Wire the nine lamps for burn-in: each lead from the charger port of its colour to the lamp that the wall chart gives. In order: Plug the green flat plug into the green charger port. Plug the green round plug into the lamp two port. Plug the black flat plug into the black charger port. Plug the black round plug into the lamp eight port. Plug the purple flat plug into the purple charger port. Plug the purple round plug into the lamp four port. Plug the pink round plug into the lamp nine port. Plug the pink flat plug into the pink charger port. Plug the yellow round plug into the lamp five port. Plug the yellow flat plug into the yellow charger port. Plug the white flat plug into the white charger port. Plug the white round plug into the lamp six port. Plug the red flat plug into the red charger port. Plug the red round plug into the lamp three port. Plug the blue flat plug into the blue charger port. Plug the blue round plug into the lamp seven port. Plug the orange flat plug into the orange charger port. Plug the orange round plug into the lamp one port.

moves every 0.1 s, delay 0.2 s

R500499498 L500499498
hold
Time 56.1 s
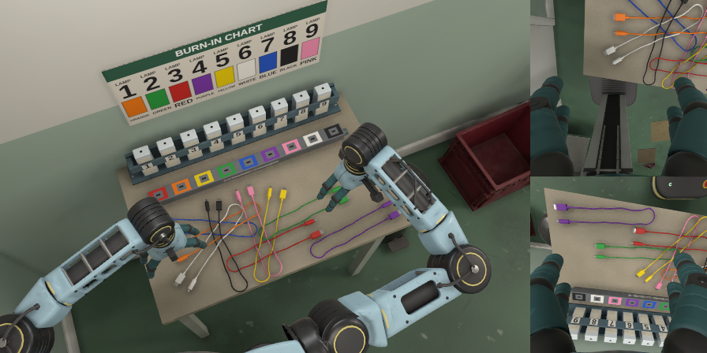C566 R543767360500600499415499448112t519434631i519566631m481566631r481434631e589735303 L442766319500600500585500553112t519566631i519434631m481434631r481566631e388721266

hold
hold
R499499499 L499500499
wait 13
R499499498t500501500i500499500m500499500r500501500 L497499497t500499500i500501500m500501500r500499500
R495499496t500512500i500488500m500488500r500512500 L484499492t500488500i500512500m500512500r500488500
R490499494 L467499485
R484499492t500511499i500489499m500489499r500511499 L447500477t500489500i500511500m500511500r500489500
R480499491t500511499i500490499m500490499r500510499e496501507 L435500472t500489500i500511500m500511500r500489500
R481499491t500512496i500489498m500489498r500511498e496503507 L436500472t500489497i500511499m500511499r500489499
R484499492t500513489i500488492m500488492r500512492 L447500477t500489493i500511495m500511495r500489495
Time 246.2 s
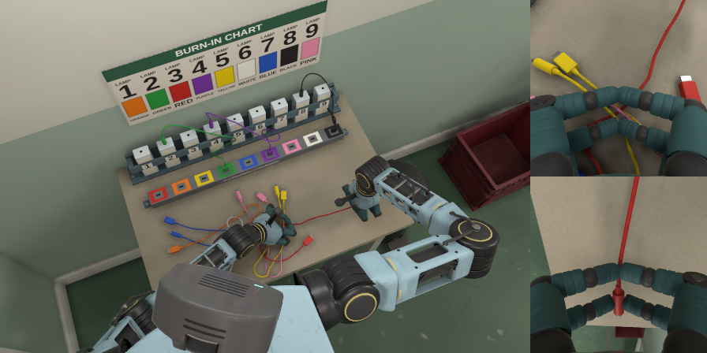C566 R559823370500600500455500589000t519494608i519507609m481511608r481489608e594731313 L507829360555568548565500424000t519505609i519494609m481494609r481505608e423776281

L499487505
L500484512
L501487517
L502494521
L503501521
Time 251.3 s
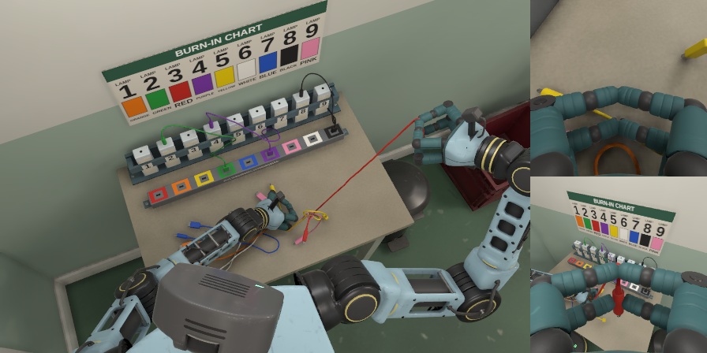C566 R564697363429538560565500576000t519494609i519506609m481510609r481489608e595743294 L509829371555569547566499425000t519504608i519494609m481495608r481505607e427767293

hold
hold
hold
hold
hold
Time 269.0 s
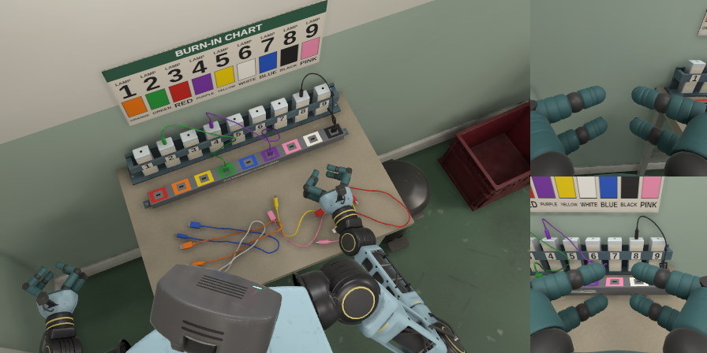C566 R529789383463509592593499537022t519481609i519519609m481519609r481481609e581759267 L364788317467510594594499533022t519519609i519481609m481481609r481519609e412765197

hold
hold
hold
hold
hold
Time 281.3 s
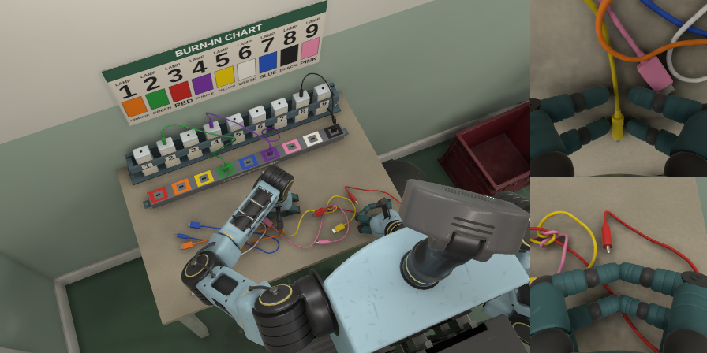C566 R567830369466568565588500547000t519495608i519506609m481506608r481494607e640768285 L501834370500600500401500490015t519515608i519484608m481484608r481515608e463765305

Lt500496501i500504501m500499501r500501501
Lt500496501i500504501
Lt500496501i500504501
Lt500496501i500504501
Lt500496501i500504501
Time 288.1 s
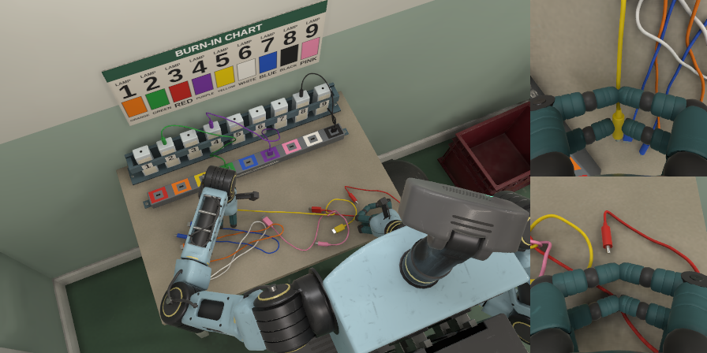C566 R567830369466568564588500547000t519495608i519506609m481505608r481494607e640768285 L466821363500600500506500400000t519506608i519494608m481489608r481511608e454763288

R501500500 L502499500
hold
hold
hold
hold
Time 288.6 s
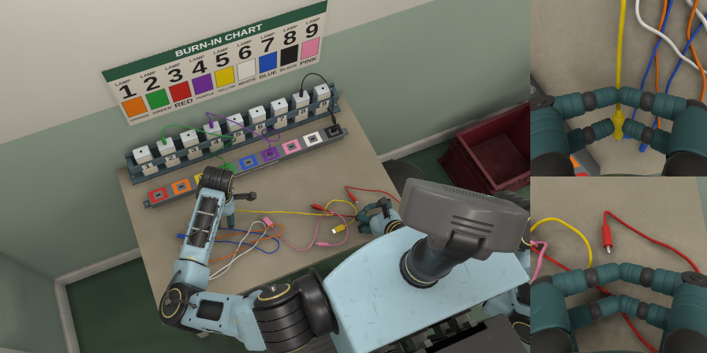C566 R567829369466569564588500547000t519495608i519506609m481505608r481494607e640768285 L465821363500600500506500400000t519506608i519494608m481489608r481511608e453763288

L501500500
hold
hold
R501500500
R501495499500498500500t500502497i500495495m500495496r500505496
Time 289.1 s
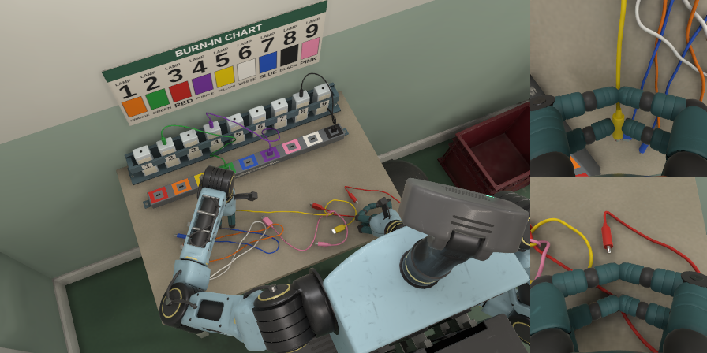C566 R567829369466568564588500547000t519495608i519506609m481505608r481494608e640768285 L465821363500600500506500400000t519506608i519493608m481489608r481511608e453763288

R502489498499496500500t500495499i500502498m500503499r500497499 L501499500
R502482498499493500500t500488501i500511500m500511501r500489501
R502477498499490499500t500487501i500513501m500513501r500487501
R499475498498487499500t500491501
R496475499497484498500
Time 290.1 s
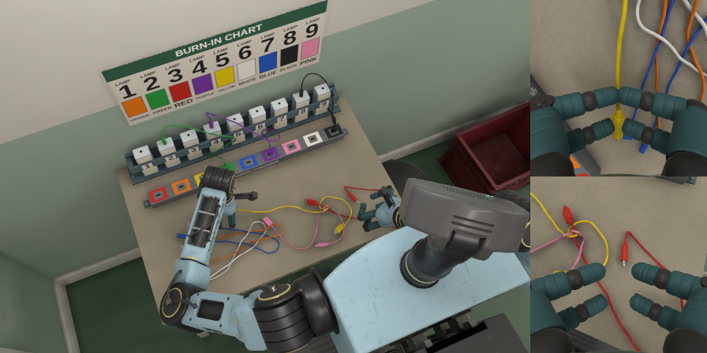C566 R563816368451574547569500572022t519481609i519519609m481519609r481481609e656767303 L465820363500600500506500400000t519506608i519493608m481489608r481511608e453763288

R474496504495465491500
R475500502496466492500
R476501501497468492500
R477503499497472493500
R479504498498475494500
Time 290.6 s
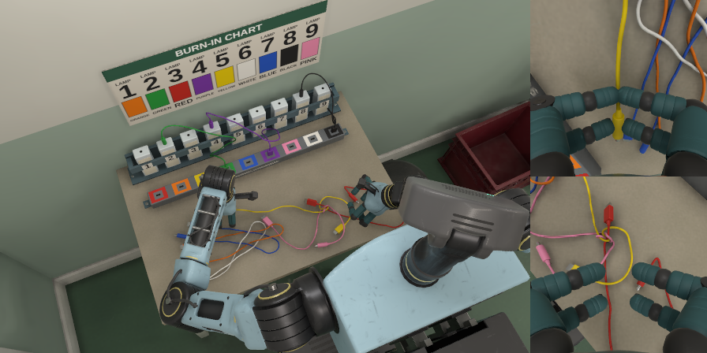C566 R553814369446582517529499596022t519481609i519519609m481519609r481481609e656769332 L465821364500600500506500400000t519506608i519493608m481489608r481511608e453763288

R482504498499480496500
R486504498499484497500
R491502498499490498500
R496501499500494499500
R499500499
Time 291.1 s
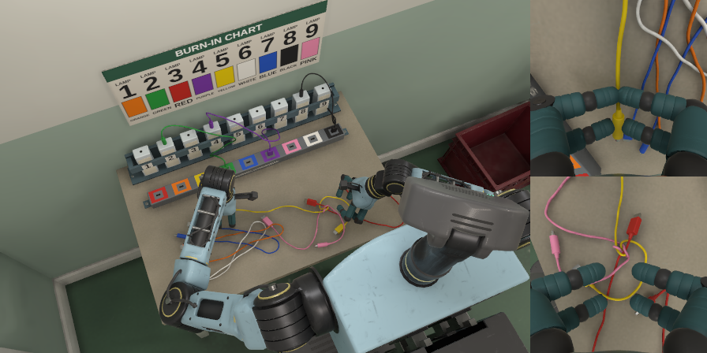C566 R545816369450586499498500600022t519481609i519519609m481519609r481481609e647772345 L465821364500600500506500400000t519506608i519493608m481489608r481511608e453763288

R500500499
hold
hold
hold
hold
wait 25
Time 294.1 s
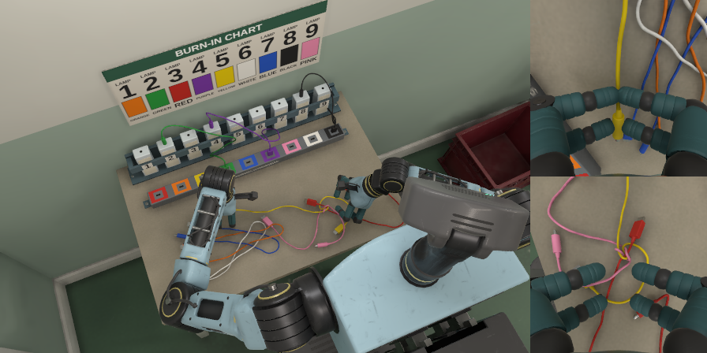C566 R545817368450587498495500600022t519481609i519519609m481519609r481481609e645773347 L465821363500600500506500400000t519506608i519493608m481489608r481511608e453763288

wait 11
R499502500500497494500
R497504502501494488500
R495506504502490481500
R494507505503488477500
R494508505504486474500
R495508505505486473500
R496506505506487475500
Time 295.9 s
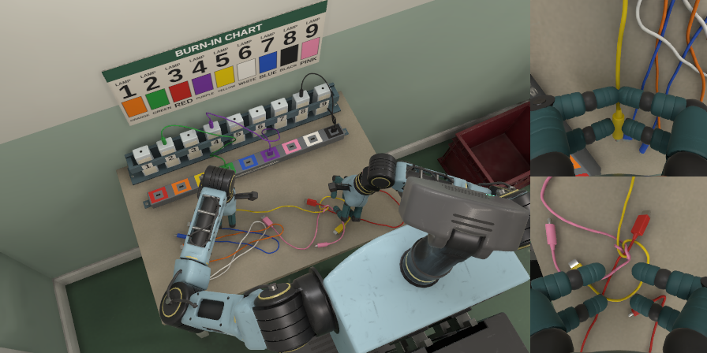C566 R544819369466594495486500599022t519481609i519519609m481519609r481481609e636775352 L465821364500600500506500400000t519506608i519493608m481489608r481511608e453763288

R497505504506489479500
R498502503505493487500
R500501501503496493500
hold
hold
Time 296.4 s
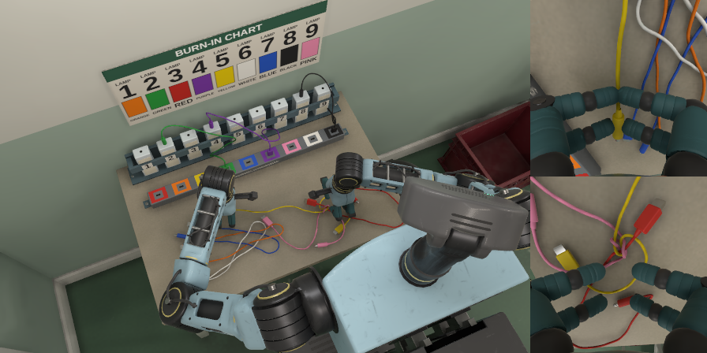C566 R542822372498600499469500595022t519481609i519519609m481519609r481481609e619775360 L465821363500600500506500400000t519506608i519493608m481489608r481511608e453763288

hold
hold
hold
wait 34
R498499499496497502500t500503500i500497500m500497500r500503500
R496498499492494503500t500501499i500498499m500498499r500502499
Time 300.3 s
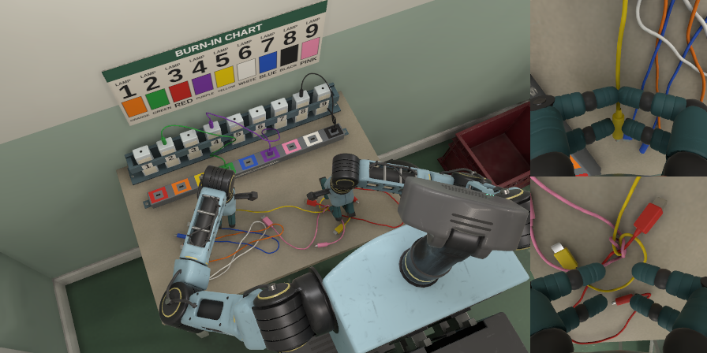C566 R542822372500600500468500595022t519481609i519519609m481519609r481481609e618774360 L465821363500600500506500400000t519506608i519493608m481489608r481511608e453763288

R493497499486490505500t500503498i500495497m500495497r500505498
R492496499482487506500t500501500i500499500m500499500r500501500
R490497499479484508500t500503500i500497499m500496499r500503499
R489499499477483509500t500500501i500500501m500500501r500500501
R489502500477483509500t500502499i500496499m500496499r500504499
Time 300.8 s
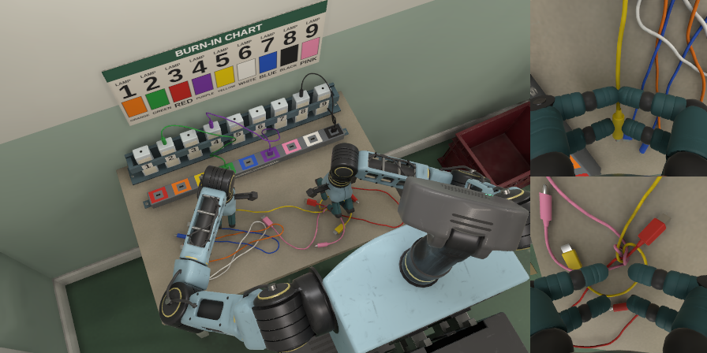C566 R540821371496599484457512589016t519484608i519516608m481516608r481484608e616774361 L465821363500600500506500400000t519506608i519493608m481489608r481511608e453763288

R490505500478484509500t500501500i500499500m500499500r500501500
R492506500482486507500t500503499i500497499m500497499r500503499
R493505500486489506500t500499501i500501501m500502501r500499501
R496503499491493504500m500502502
Ri500502502r500498502
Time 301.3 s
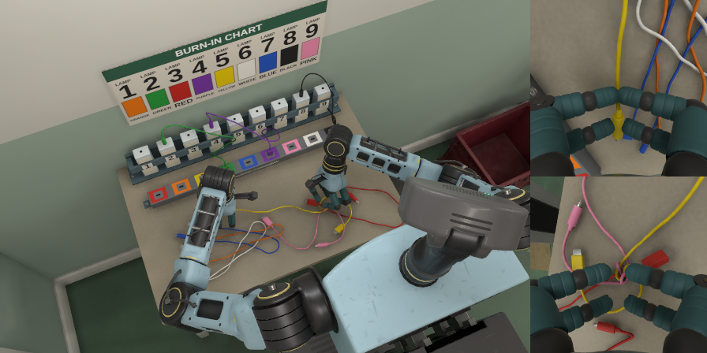C566 R535822371493589454436531570011t519487608i519513607m481513607r481487607e610772364 L465821364500600500506500400000t519506608i519493608m481489608r481511608e453763288

hold
hold
hold
R501500500
hold
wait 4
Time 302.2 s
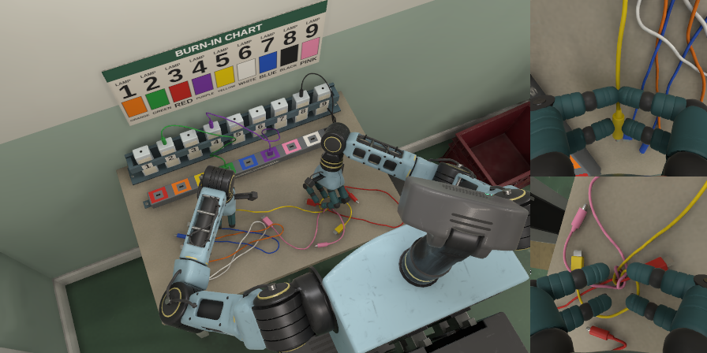C566 R534823371492586449432533565014t519485609i519515609m481515609r481485609e607772364 L465821363500600500506500400000t519506608i519493608m481489608r481511608e453763288

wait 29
R501503497
R501506496
R501511494
R501513493
R501513493
R501511494
R501507496
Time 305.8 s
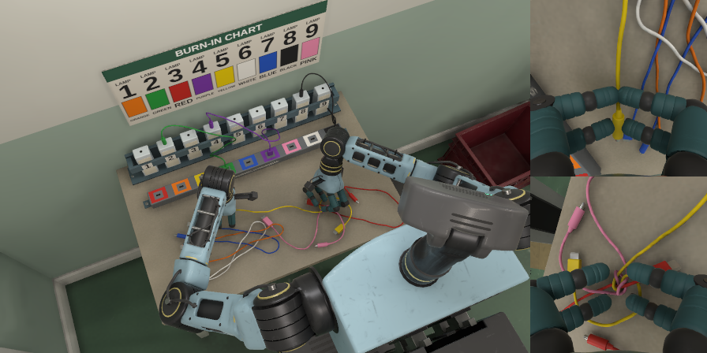C566 R534827369493586449432533565014t519485609i519515609m481515609r481485609e607772363 L465821363500600500506500400000t519506608i519493608m481489608r481511608e453763288

hold
hold
hold
hold
hold
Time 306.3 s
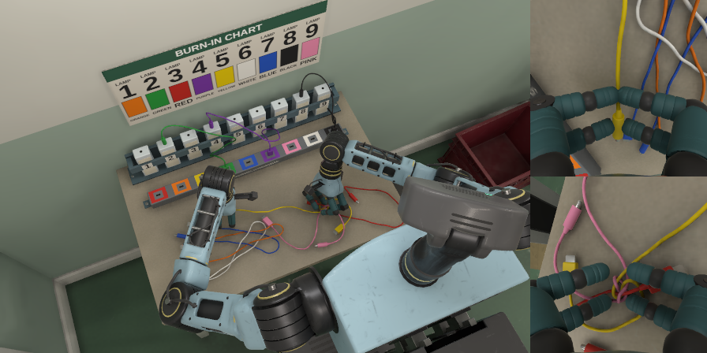C566 R534829368493586449432533565014t519485609i519515609m481515609r481485609e607773362 L465821363500600500506500400000t519506608i519493608m481489608r481511608e453763288

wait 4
Rt500505500i500495500m500495500r500505500
R501500499
Rt500505500i500495500m500495500r500505500
Rt500505500i500495500m500495500r500505500
Rt500505500i500495500m500495500r500505500
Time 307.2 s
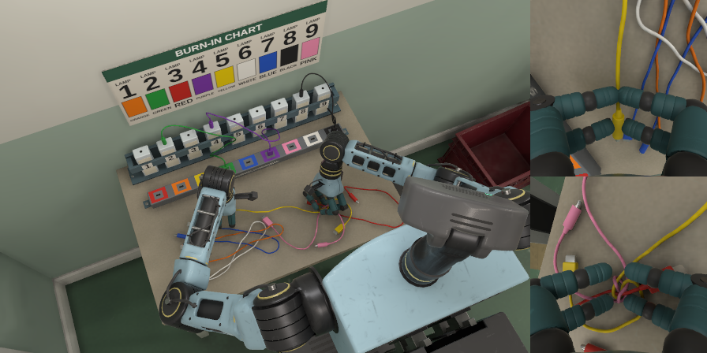C566 R534829368492586449432533565008t519488609i519512609m481512609r481488609e607773362 L465821363500600500506500400000t519506608i519493608m481489608r481511608e453763288

Rt500505501i500495500m500495500r500505500
Rt500505500i500495500m500494499r500506499
Rt500505499i500494499m500499498r500502498
Rt500506499i500494499
Rt500502498i500497497m500495496r500505496
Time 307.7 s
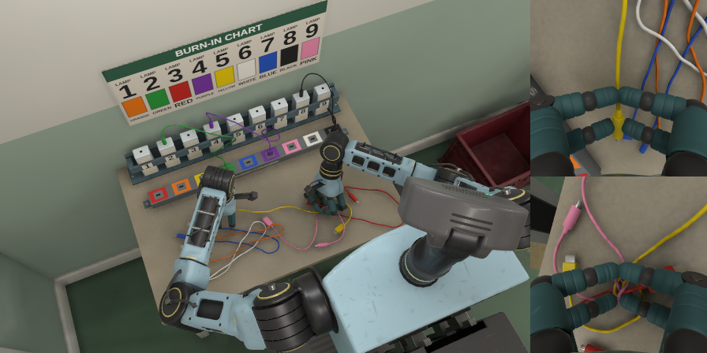C566 R534829368492586449432533565000t519494610i519507610m481509611r481491612e607773362 L465821363500600500506500400000t519506608i519493608m481489608r481511608e453763288

Rt500504496i500493494m500492495r500508495
Rt500506494i500489491m500488493r500511493
Rt500507494i500488490m500487491r500513491
Rt500507494
hold
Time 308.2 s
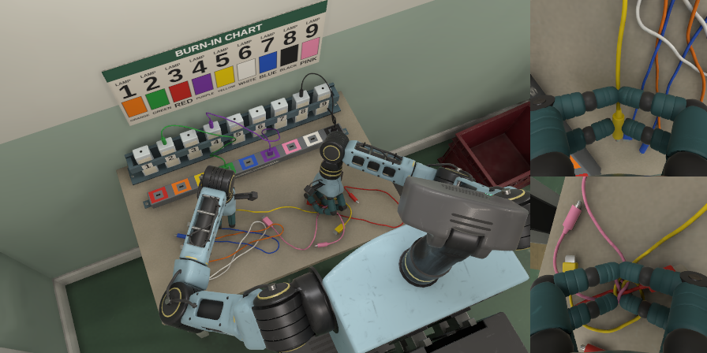C566 R534829368492586449432533565000t519495610i519506611m481508611r481492611e607773362 L465821363500600500506500400000t519506608i519493608m481489608r481511608e453763288

hold
hold
hold
hold
hold
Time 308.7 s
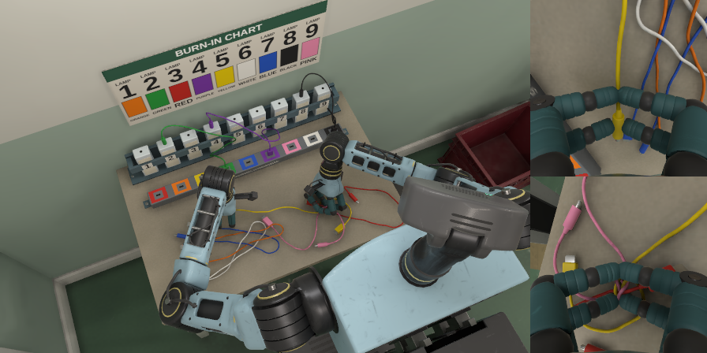C566 R534829368492586449432533565000t519496609i519506610m481508611r481492610e607773362 L465821363500600500506500400000t519506608i519493608m481489608r481511608e453763288

hold
hold
hold
hold
hold
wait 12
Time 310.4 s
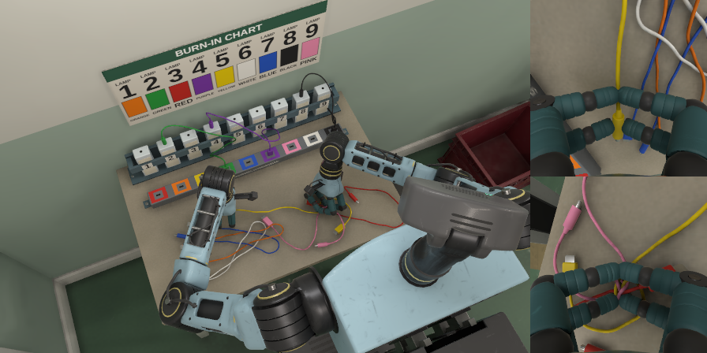C566 R534829368492586449432533565000t519496609i519506610m481508611r481492610e607773362 L465821363500600500506500400000t519506608i519493608m481489608r481511608e453763288

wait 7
R503499499
R506498500
R508497500
R508497501
R508497501
R508497501
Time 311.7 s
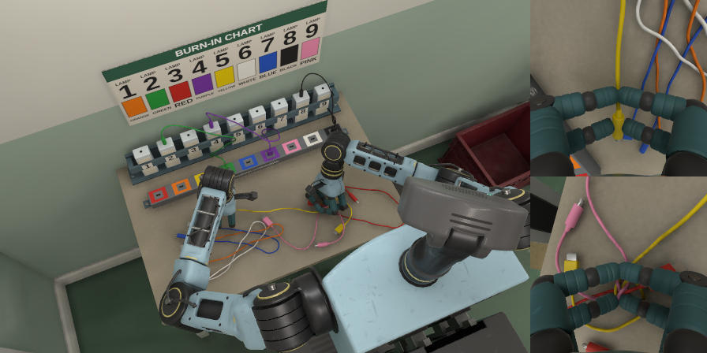C566 R536829368492586449432533565000t519496609i519506610m481508611r481492610e608773362 L465821363500600500506500400000t519506608i519493608m481489608r481511608e453763288

R508497501
R508497501
R508497500
R509497500
R501500499500500500500 L501499499
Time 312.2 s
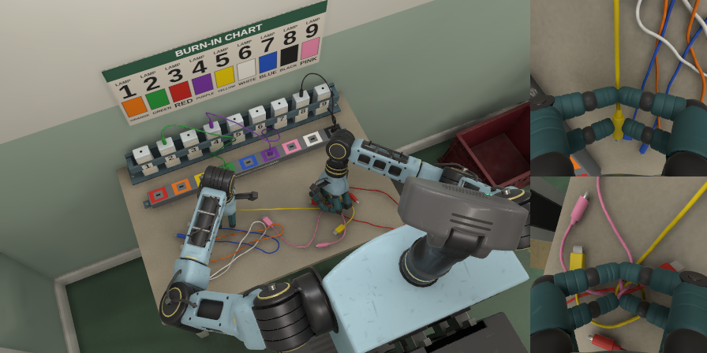C566 R538828368492586449432533565000t519496609i519506610m481508611r481493611e611773362 L466821363500600500506500400000t519506608i519493608m481489608r481511608e453763288

hold
hold
hold
hold
hold
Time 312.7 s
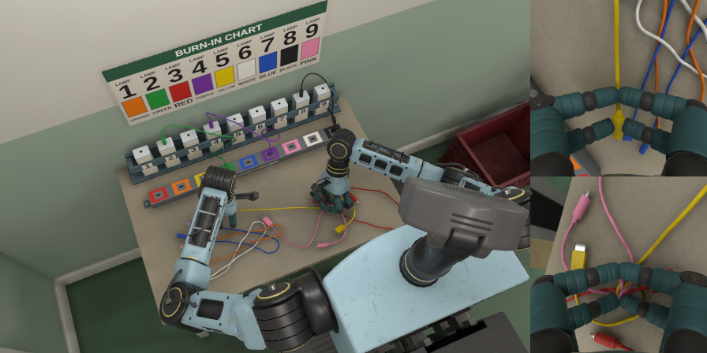C566 R539827368492586449432533565000t519496609i519506610m481508611r481493610e611773362 L466821363500600500506500400000t519505608i519493608m481489608r481511608e453763288

hold
hold
hold
hold
hold
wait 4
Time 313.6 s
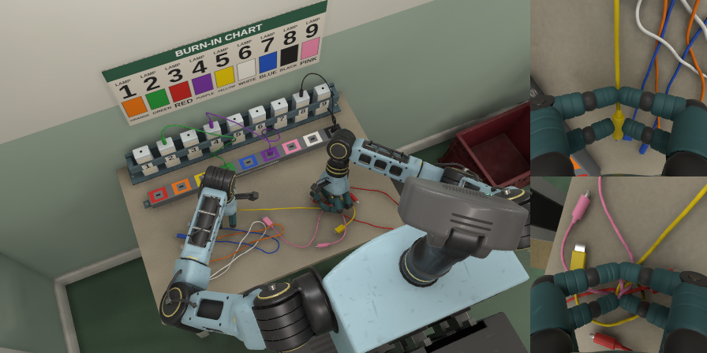C566 R539827368492586449432533565000t519496609i519506610m481508611r481493610e611773362 L466821363500600500506500400000t519505608i519493608m481489608r481511608e453763288

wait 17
R503500499
R506500500
R508499500
R509499501
R510499500
R510499500
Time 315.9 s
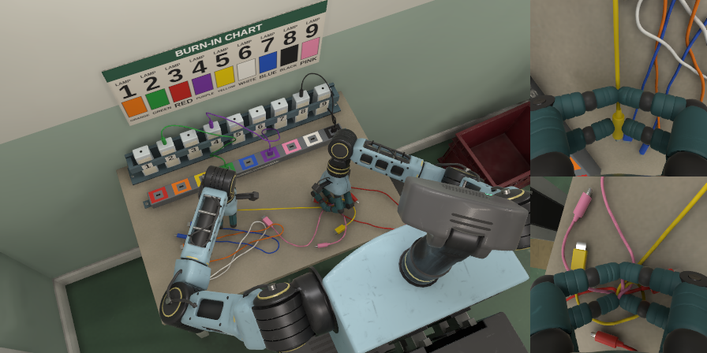C566 R539827368492586449432533565000t519496609i519506610m481508611r481493611e612773362 L466821363500600500506500400000t519505608i519493608m481489608r481511608e453763288

R511498500
R510498501
R510498501
R509498501
R510498501
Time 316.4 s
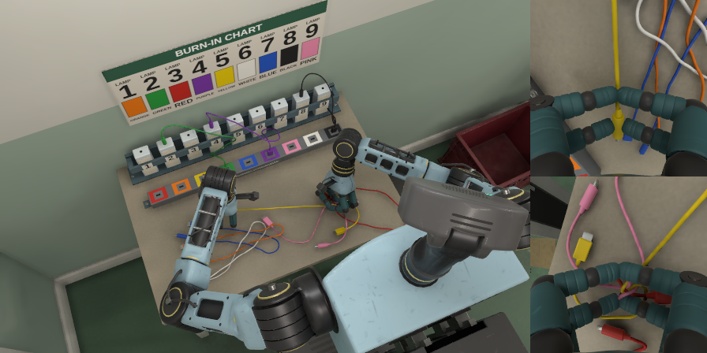C566 R543827369492586449432533565000t519496609i519506610m481507610r481495610e615773362 L466821363500600500506500400000t519505608i519493609m481489608r481511608e453763288

R510499501
R510499501m500488491
hold
hold
hold
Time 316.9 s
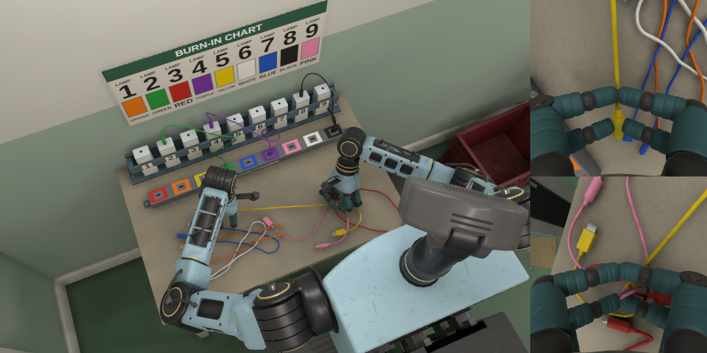C566 R545826369492586449432532565000t519496609i519506610m481507610r481495610e618773362 L466821363500600500506500400000t519505608i519493609m481489608r481511608e454763288

hold
hold
hold
hold
hold
